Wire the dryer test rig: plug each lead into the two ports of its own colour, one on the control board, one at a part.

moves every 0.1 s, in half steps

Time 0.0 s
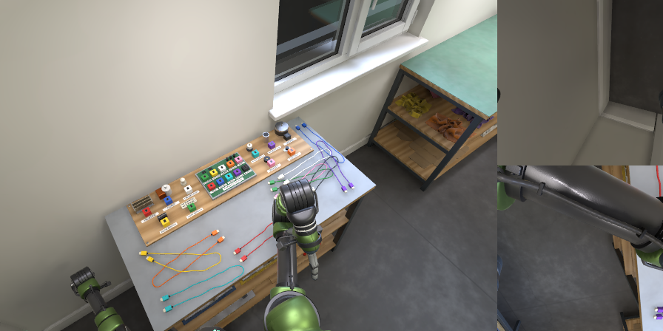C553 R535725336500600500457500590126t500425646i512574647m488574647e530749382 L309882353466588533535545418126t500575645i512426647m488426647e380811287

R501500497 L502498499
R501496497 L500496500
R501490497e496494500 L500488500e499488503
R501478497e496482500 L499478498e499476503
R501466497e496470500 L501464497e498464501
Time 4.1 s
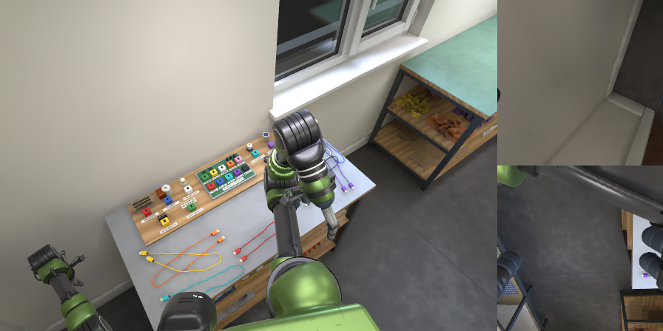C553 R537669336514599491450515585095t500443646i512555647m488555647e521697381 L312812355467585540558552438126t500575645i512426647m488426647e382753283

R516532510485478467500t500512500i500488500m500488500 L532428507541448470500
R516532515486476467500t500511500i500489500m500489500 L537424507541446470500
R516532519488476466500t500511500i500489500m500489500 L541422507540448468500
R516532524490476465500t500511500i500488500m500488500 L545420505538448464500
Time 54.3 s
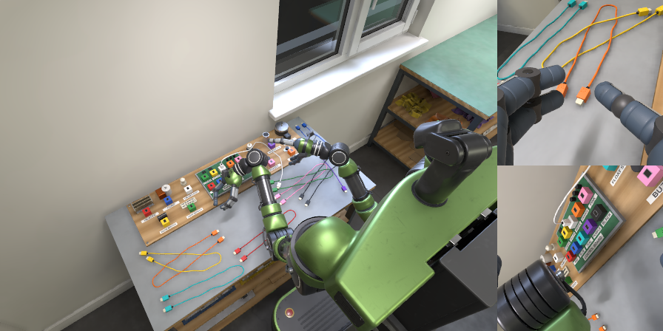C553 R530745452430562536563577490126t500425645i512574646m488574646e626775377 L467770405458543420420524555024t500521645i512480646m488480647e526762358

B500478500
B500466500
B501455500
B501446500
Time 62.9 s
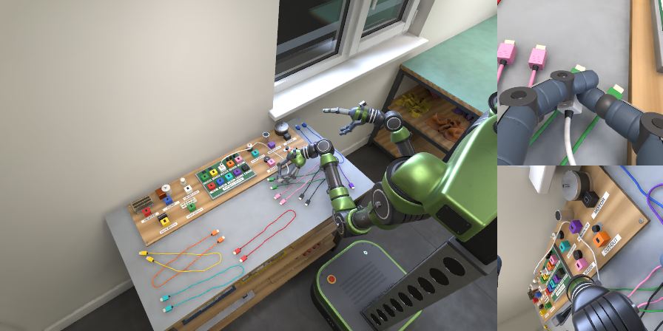C553 R592745494430562536563577490126t500425645i512574646m488574646e687775420 L531788450434555449435493576000t500505642i512505642m488481647e594771381

L507466497535524514500t500486493i500506496m500520492
L506470499535524514500t500482490i500509494m500523490
L507474501535526514500t500486493i500506496m500520492
L505478502535526514500t500488494i500505497m500519493
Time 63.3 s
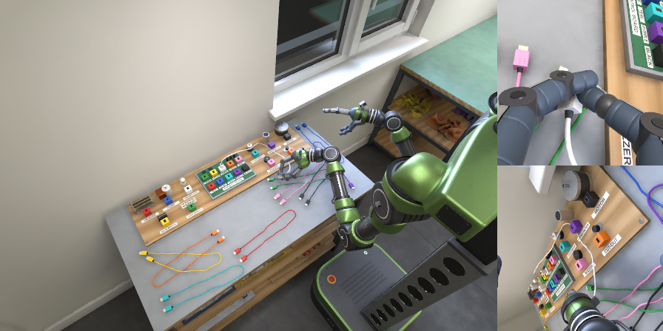C553 R591745494430562536563577490126t500425645i512574646m488574646e687775420 L532783451423557471448471581000t500505642i512505642m488481647e597774369

L505480502535526512500
L504482505535526512500
L503484507535528512500
L503486507534528511500
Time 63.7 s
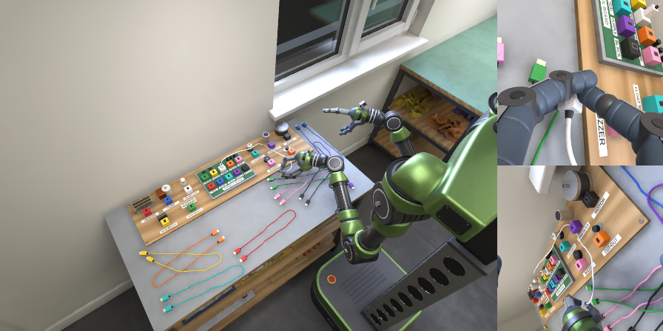C553 R591745494430562536563577490126t500425645i512574646m488574646e687775420 L533780452417555495464451579000t500505642i512504642m488481648e598775357

L503488507534530511500
L501490506533530509500
L501492506532532507500
L498492505533532504500
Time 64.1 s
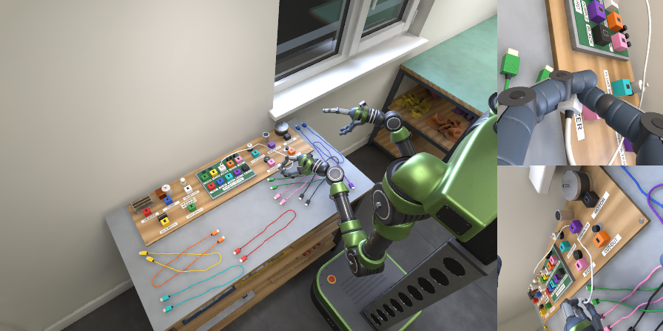C553 R591745494430562536563577490126t500425645i512574646m488574646e687775420 L533778454415549520480435573000t500505642i512504642m488481648e600775346

L501492506532534503500
L498490505529534502500
L499492507526536499500
L499490507523538493500
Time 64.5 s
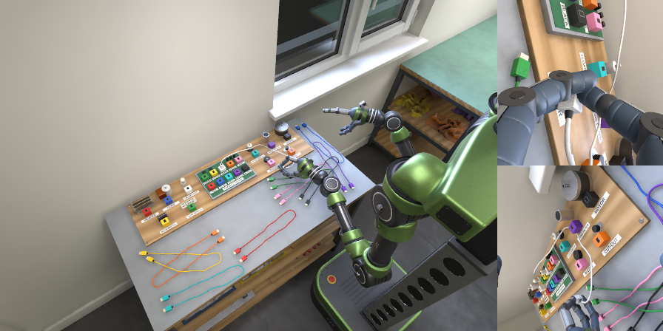C553 R591745494430562536563577490126t500425645i512574646m488574646e687775420 L532776456421542545494423563000t500505642i512504642m488481648e604774338

L502490508519540489500
L502490510513540485500
L502488513507540481500
L502486514503538479500
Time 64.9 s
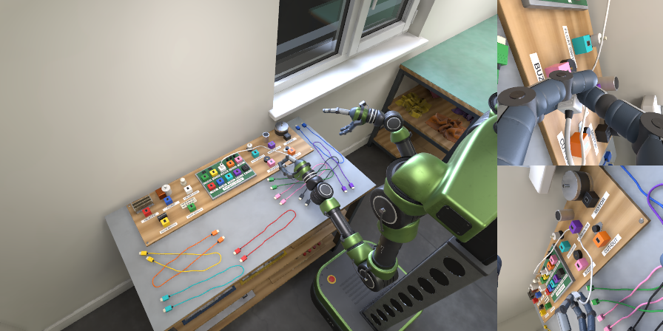C553 R591745494430562536563577490126t500425645i512574646m488574646e687775420 L533775459437543565502417556000t500505642i512504642m488481648e608773337

L502486514498536477500
L502488514493532475500
L502490513489530472500
L502490513484528470500
